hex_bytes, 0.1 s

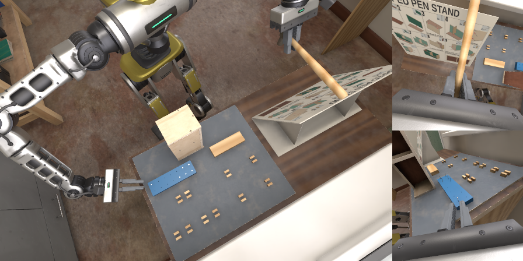R -252 753 68, 91 42 7, 7 0 -100, 12. L 250 488 435, 20 92 -34, -89 3 -46, 12. Base. Camera 806, -6 94 34, 100 6 0

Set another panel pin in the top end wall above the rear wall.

81380B869800800800E4E800800800800800800FFF800800800
